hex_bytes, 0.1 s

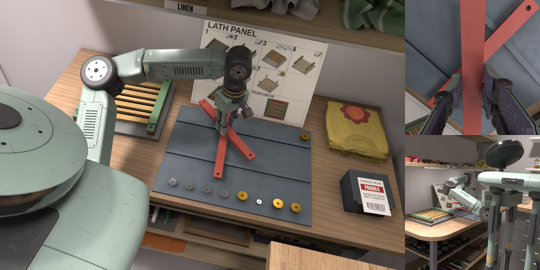R 138 774 672, 1 100 1, -83 1 -55, 25. Base. Camera 1682, 6 77 63, 100 -8 0

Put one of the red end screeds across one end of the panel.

7088C08017FF8086E9E10800800800
